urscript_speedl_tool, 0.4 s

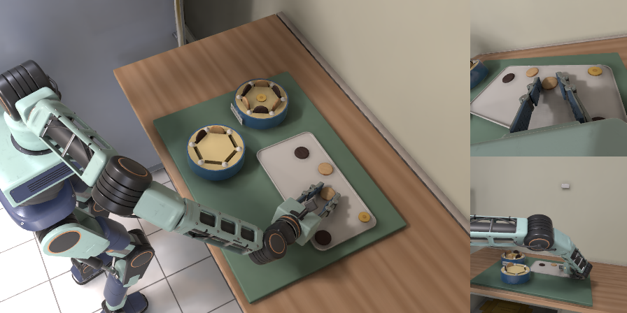R 251 1140 687, 59 37 71, 77 0 -64, 40. Camera 1180, 1 82 58, 100 -1 0

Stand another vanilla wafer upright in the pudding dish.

speedl(in_tool([0.018, -0.008, -0.010, 0.00, -0.02, -0.04]), a=5)
rq_move(183)
